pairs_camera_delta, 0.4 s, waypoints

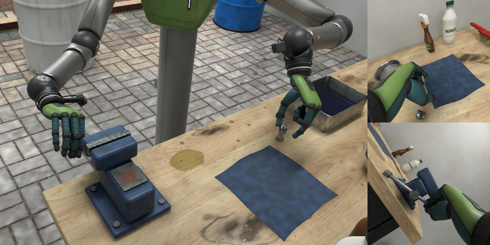R -254 70 778, 18 96 -23, 70 -29 -65, 0, tips 15 46 122, 21 52 125, 5 47 124, -12 50 121, -28 49 109. L 268 13 858, -40 85 35, -61 -53 60, 23, tips 15 -20 124, 15 -74 126, 6 -44 74, -10 -40 66, -22 -39 60. Camera 1518, 9 -78 -62

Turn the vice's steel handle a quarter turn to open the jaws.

R: position x=+9 y=-15 z=-5 rotation rx=-10.1 ry=-9.3 rz=+9.7 thumb thumb_x=+6 thumb_y=+33 thumb_z=-21 index index_x=-2 index_y=-22 index_z=-12 middle middle_x=+0 middle_y=-8 middle_z=-5 ring ring_x=+1 ring_y=-5 ring_z=-3 little little_x=+0 little_y=+0 little_z=+0 | L: position x=+0 y=+0 z=+0 grip=-1 thumb thumb_x=+0 thumb_y=+0 thumb_z=+0 index index_x=+0 index_y=+1 index_z=+0 middle middle_x=+0 middle_y=+0 middle_z=+0 ring ring_x=-1 ring_y=+0 ring_z=+0 little little_x=+0 little_y=+0 little_z=+0
